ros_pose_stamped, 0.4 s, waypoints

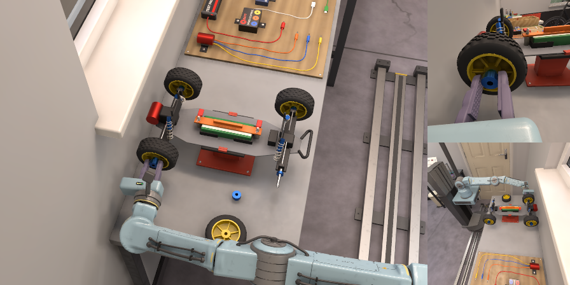R 797 -193 130, 4 -100 1, -99 -4 11, 24. Base. Camera 473 459 1301, 14 -54 -83, -97 -23 -2
pose: {position: {x: 0.7972, y: -0.1932, z: 0.1301}, orientation: {x: 0.535, y: -0.457, z: 0.484, w: 0.519}}
gripper: {position: 0.0239}
base: {forward: 0.0000, left: 0.0000, turn_left: 0.000}

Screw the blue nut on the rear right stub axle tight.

pose: {position: {x: 0.8020, y: -0.1930, z: 0.1199}, orientation: {x: 0.332, y: -0.624, z: 0.646, w: 0.288}}
gripper: {position: 0.0140}
base: {forward: 0.0000, left: 0.0006, turn_left: 0.000}
